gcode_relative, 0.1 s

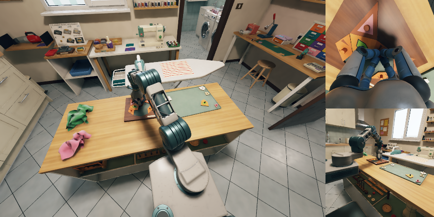R 673 206 40, 1 0 -100, -1 -100 0, 7, tips 0 -13 157, 14 0 157, 0 13 157, -12 0 157. Base. Camera 14 147 752, 61 -13 -78, -21 -98 0

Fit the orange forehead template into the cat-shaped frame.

G91 G1 X0.0 Y0.0 Z0.0 A0.0 B0.0 C0.0 S7.7
M100 (thumb) 0.0 -3.1 0.1
M100 (index) 3.1 0.0 0.1
M100 (middle) 0.0 3.1 0.1
M100 (ring) -3.2 0.0 0.1
